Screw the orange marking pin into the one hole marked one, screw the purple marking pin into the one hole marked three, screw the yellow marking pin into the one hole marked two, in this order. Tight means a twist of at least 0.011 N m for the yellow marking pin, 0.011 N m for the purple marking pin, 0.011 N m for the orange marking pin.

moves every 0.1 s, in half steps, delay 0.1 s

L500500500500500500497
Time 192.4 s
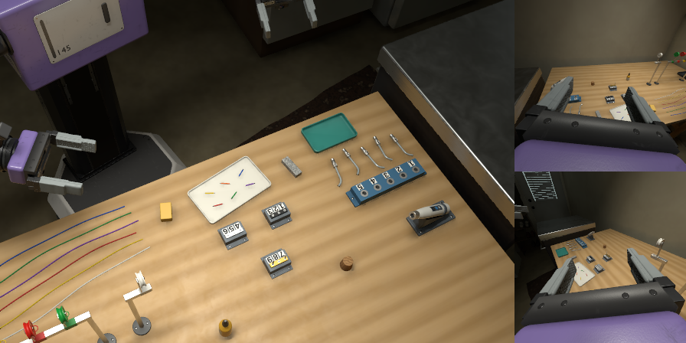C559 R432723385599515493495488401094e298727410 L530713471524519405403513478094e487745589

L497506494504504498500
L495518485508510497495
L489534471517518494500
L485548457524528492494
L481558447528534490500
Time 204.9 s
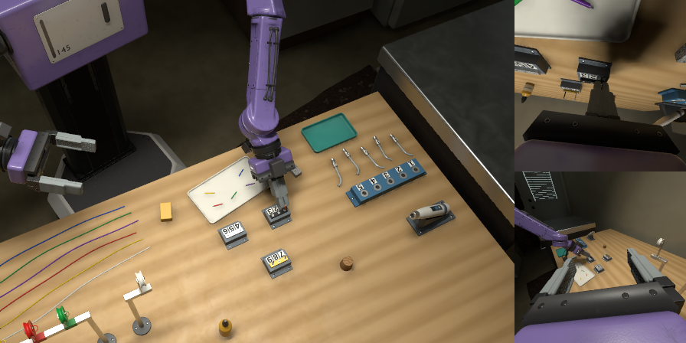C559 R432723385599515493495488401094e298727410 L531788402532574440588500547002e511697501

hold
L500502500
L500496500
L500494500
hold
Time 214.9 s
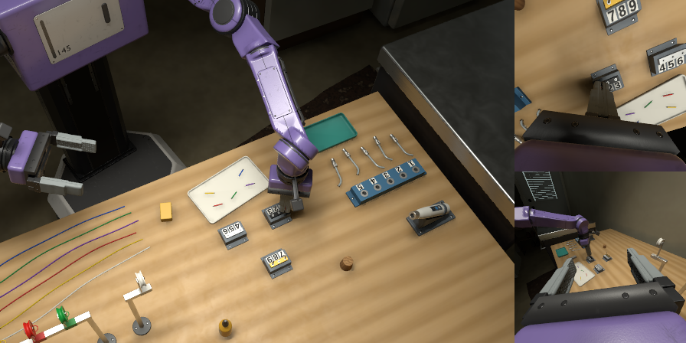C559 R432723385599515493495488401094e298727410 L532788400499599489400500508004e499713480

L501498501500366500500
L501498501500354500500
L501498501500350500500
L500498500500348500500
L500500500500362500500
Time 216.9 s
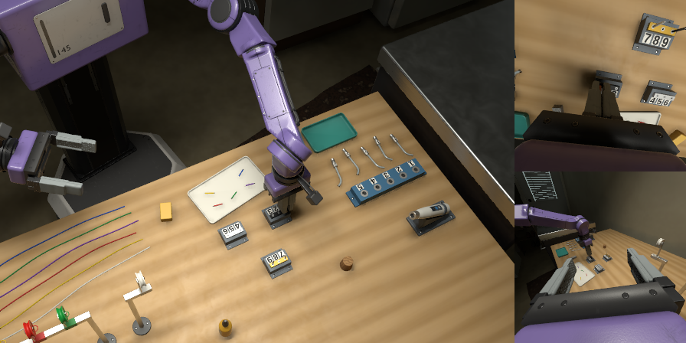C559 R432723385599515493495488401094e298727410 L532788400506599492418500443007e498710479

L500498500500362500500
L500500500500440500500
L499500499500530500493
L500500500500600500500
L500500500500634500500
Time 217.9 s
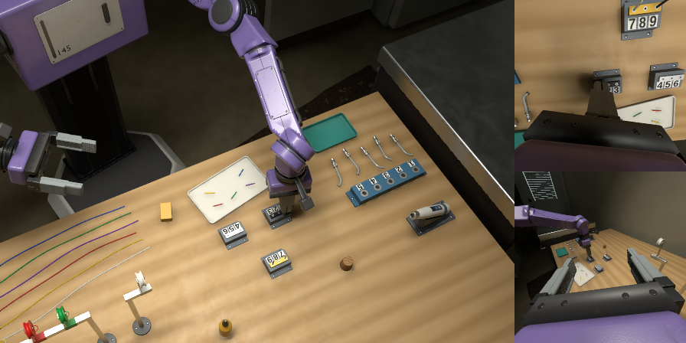C559 R433723384599515493495488401094e298727410 L532788400501600490400500490002e498712480

L500498500500472500510
L501498501500402500507e494480497
L501498501500366500500
L501500501500354500500
L500502503500350500500
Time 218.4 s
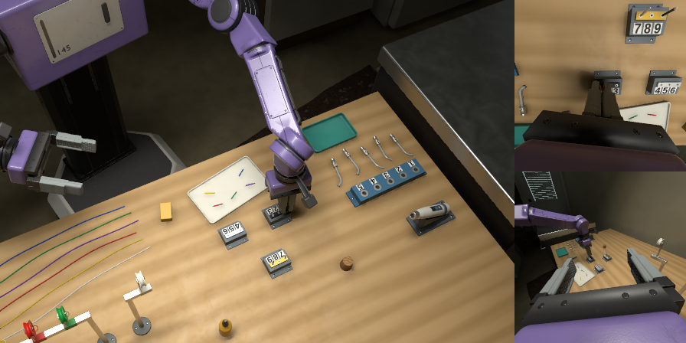C559 R432723385599515493495488401094e298727410 L533787400504599491408500461007e498711480

L500500500500348500500
L500500500500362500500
L500500500500436500500
L500500500499522499493
L499500501500592500500
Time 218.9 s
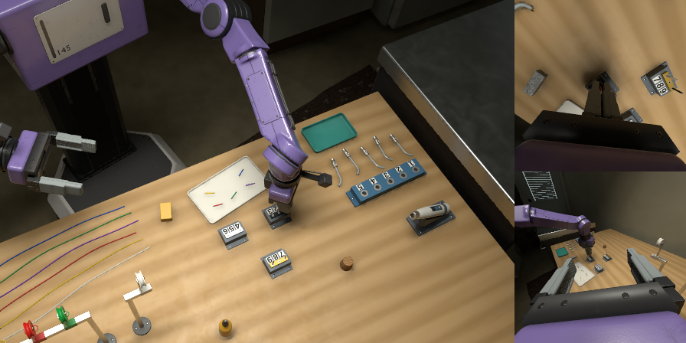C559 R432723384599515493495488401094e298727410 L533788400509599496465500406007e494712476

L499500501500624500500
L499498501500636500500
L499498501500640500500
L499498501500642500500
L499498501500636500500
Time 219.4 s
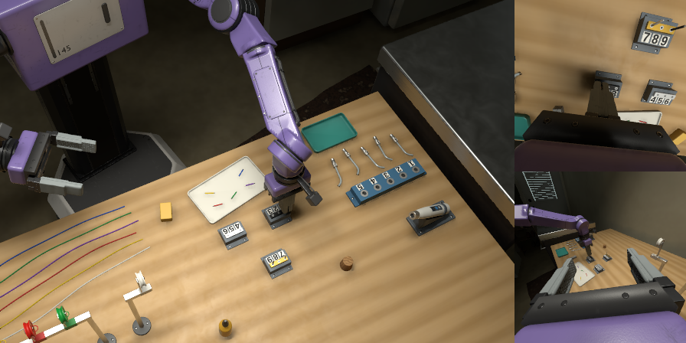C559 R433723384599515493495488401094e298727410 L532788400503599490404500472002e498711480

L499498501500598500500
L499498501500558500500
hold
hold
hold
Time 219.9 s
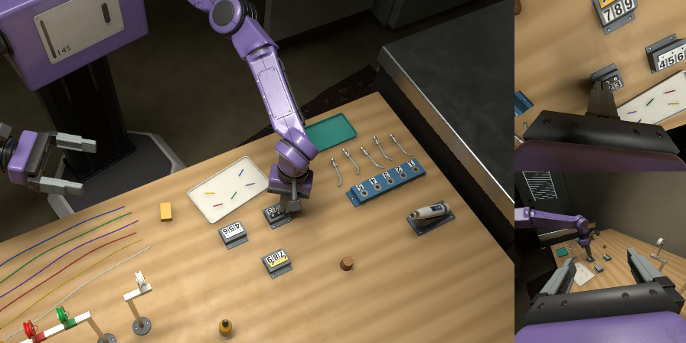C559 R432723384599515493495488401094e298727410 L532788400498599490401500515002e498714480

L499498501500500500500
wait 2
L500498503500456500510e500484500
L501498501500414500507
L501500501500380500500
L500500500500366500500
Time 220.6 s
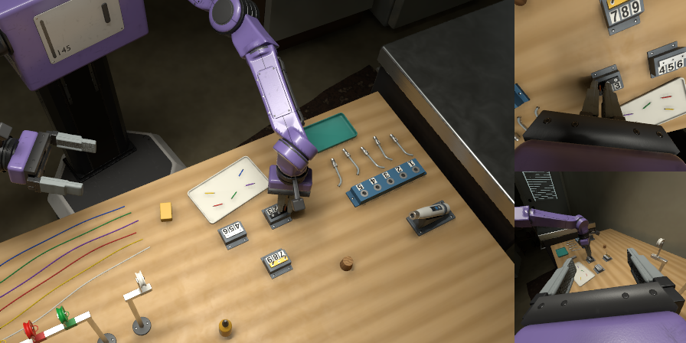C559 R432723385599515493495488401094e298727410 L532788400500599490400500498007e498712480

L501500501500362500500
L500500500500360500500
L501500501500358500500
L500500500499372499500
L501500501500446497500
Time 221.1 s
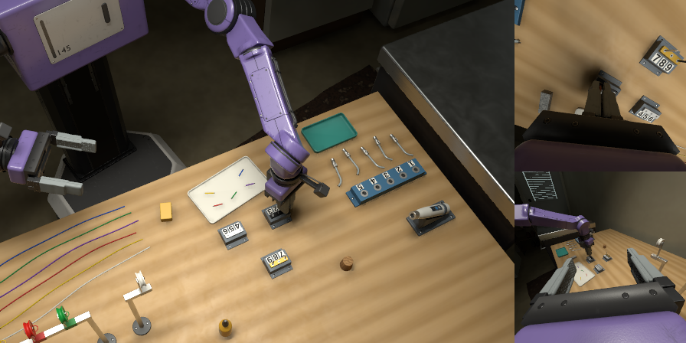C559 R432723385599515493495488401094e298727410 L532788400508600494442500419007e496711478

L500500500501534499493
L500500500500602500500e516488515
L500498500500636500500
L499498501500648500500
L499498501500652500500
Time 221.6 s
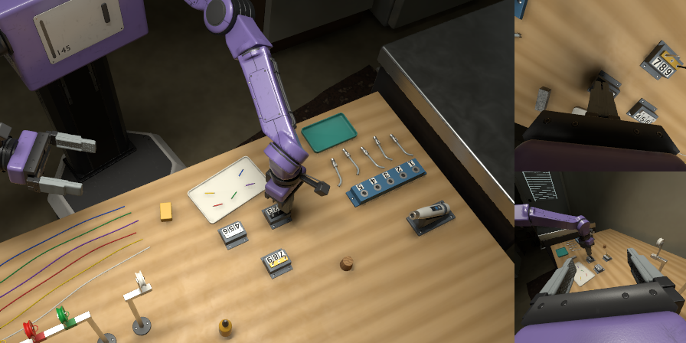C559 R432723384599515493495488401094e298727410 L532788400508599493432500427001e496710478

L499498501500652500500
L499498501500638500500
L499498501500560500500
L500498500500472500510
L501498501500400500507
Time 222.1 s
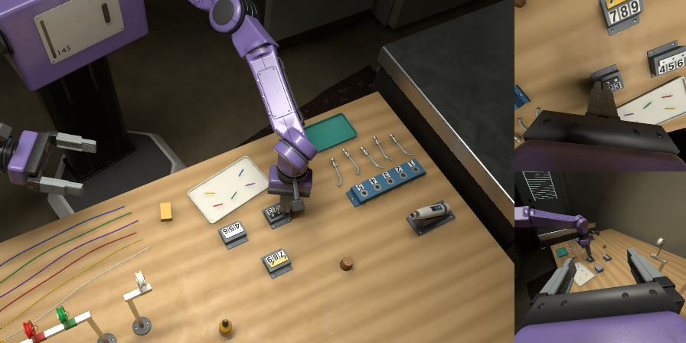C559 R433723384599515493495488401094e298727410 L532788400499599490401500510002e498713480

L501500501500366500500e491480495
L501500501500354500500
L500500500500350500500
L500500500500348500500
L500498500499362499500
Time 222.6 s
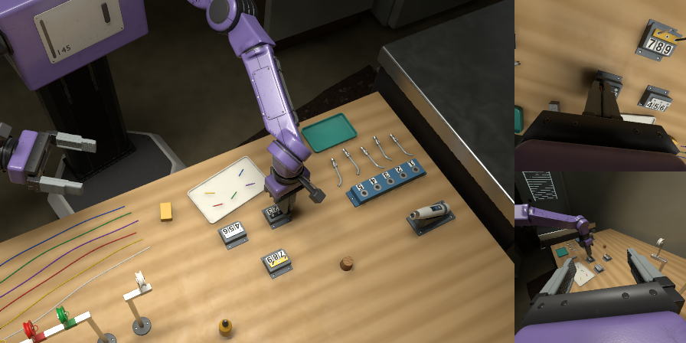C559 R432723384599515493495488401094e298727410 L533788400506599492424500435007e497710479

L499500501499440499500
L499500501501528499493
L500500500501600499500
L501500501500634500500
L500500500500646500500
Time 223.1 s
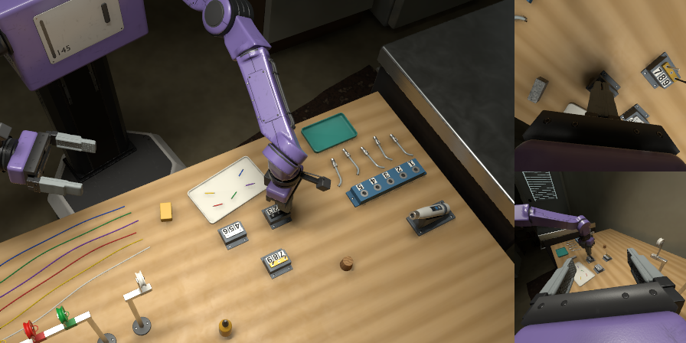C559 R432723384599515493495488401094e298727410 L532788400508599494439500421002e497710478

L500500500500650500500
L500500500500652500500
L500500500500636500500
L500500500500560500500e494506497
L500500500500472500510
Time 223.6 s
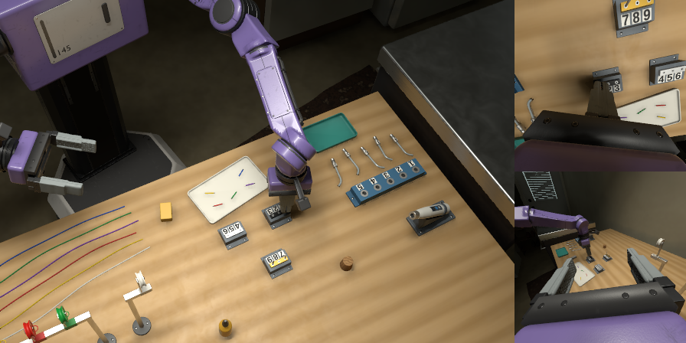C559 R432723384599515493495488401094e298727410 L532788400500599490400500499002e499713480

L500500500499402499507
L501500501500366500500
L501498501499354499500
L501500501500350500500
L501498501500348500500
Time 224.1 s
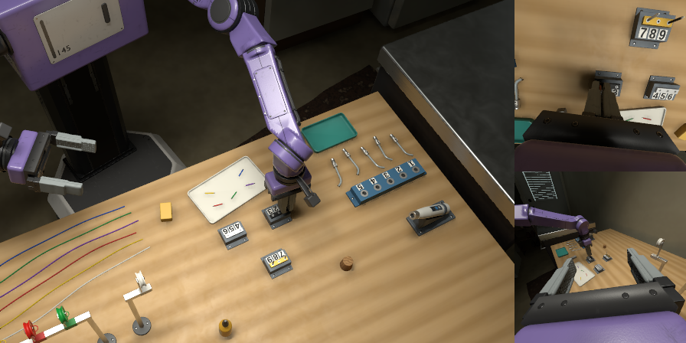C559 R432723384599515493495488401094e298727410 L532788400505599491412500452007e497710479

L500498500500362500500
L500500500500440500500
L499500499500528500493
L500500500500600500500
L500500500500634500500e519490520
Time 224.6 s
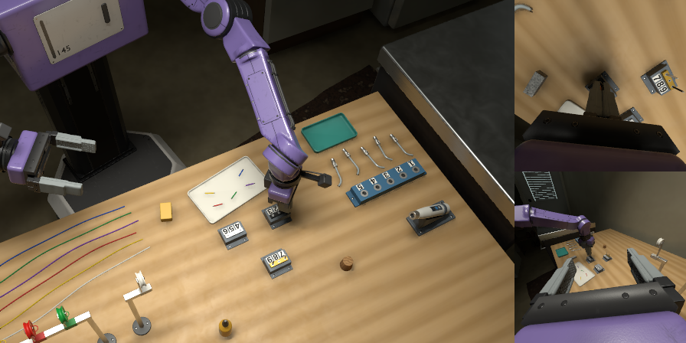C559 R432723384599515493495488401094e298727410 L532788400509599496460500408002e495711477

L499500501500648500500
L499500501500652500500
L499500501500652500500
L499500501500636500500
L499500501499560499500
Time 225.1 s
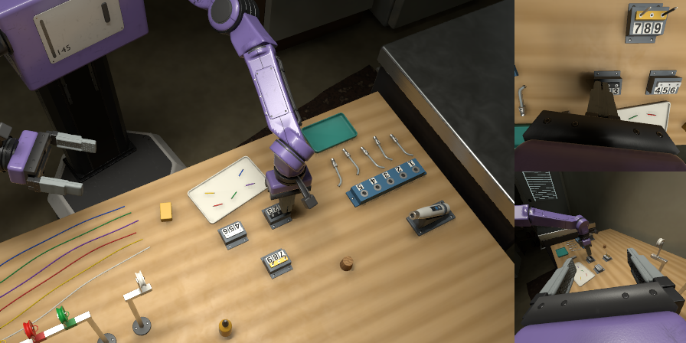C559 R432723384599515493495488401094e298727410 L532788400502599490402500481002e498712480

L500500500499470499510
L500500500500400500507
L501500501500366500500e490480491
L500498500500354500500
L501498501500350500500
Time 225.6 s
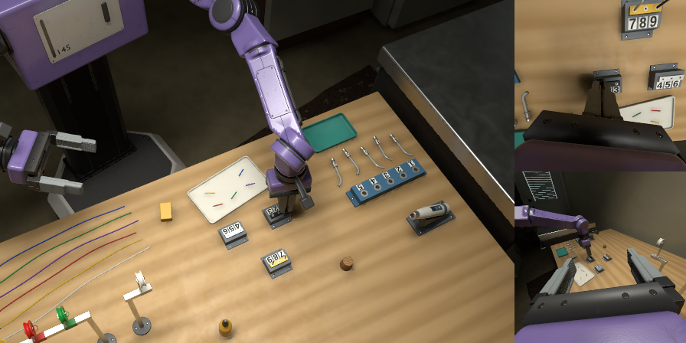C559 R432723385599515493495488401094e298727410 L532788400503599490405500470007e498711480

L501498501500348500500
L501498501499364499500
L500500500500440500500
L500500500500528500493
L500500500500600500500
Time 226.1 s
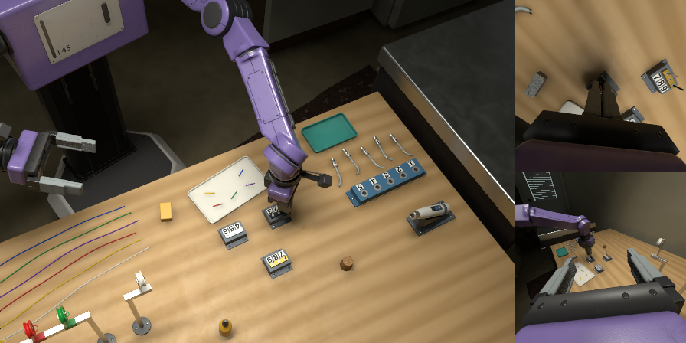C559 R432723384599515493495488401094e298727410 L533788400510599496465500406007e494711476

L499500501500634500500
L499500501500648500500
L499500501500652500500
L499500501500652500500
L499500501500636500500
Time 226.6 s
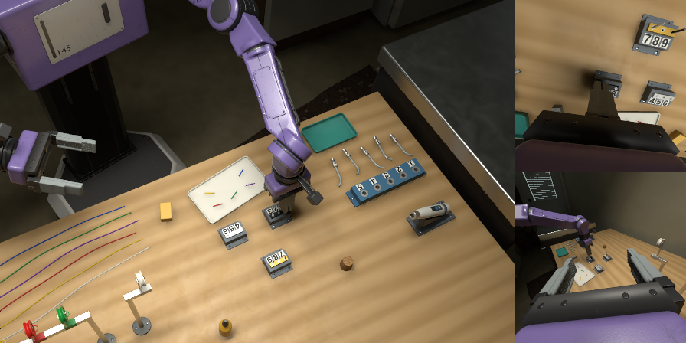C559 R432723384599515493495488401094e298727410 L532788400504599491408500461001e498711480

L499500501500560500500
L499500501500472500510e497490497
L501500501500400500507
L501500501500366500500
L501498501499352499500
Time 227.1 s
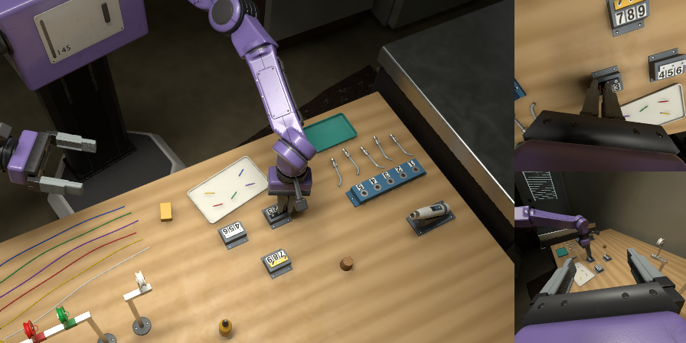C559 R432723385599515493495488401094e298727410 L532788400501599490401500489009e498712480

L501500501500350500500
L501500501500348500500
L500500500500362500500
L500500500501436499500
L499500499501524499493
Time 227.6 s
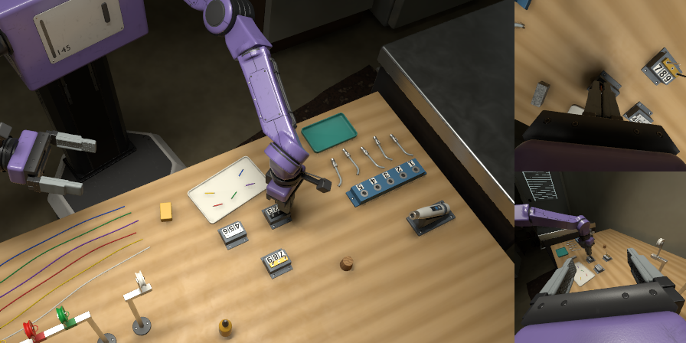C559 R432723385599515493495488401094e298727410 L533788400509600495456500410007e495711477

L500500500501592499500
L499500501500624500500
L499500501500636500500
L499500501500640500500
L499500501500642500500
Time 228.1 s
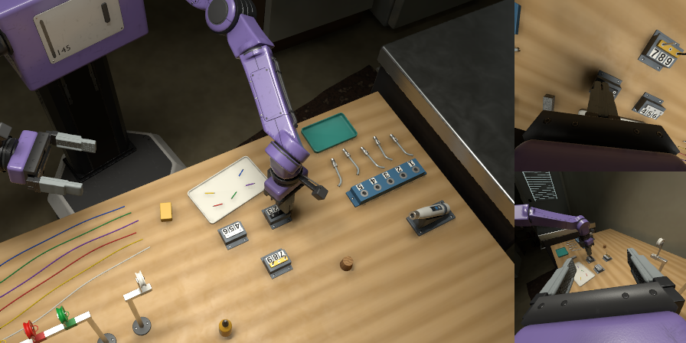C559 R432723384599515493495488401094e298727410 L532788400507599492422500438002e497711479

L499500501500634500500
L499500501500598500500
L499500501500558500500
hold
hold
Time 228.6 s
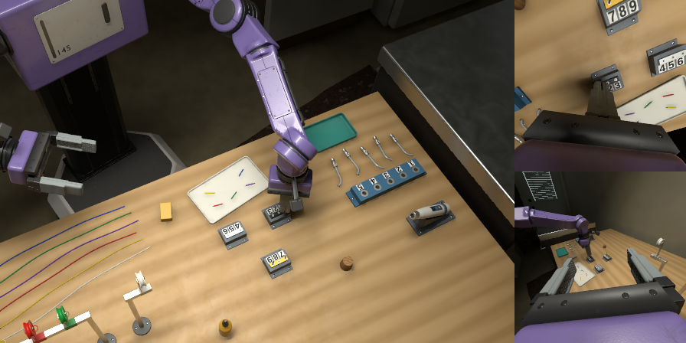C559 R432723384599515493495488401094e298727410 L532788400499599489401500512002e499713480

hold
hold
L500500503500456500510e498484496
L500500503500414500507
L501498501500378500500
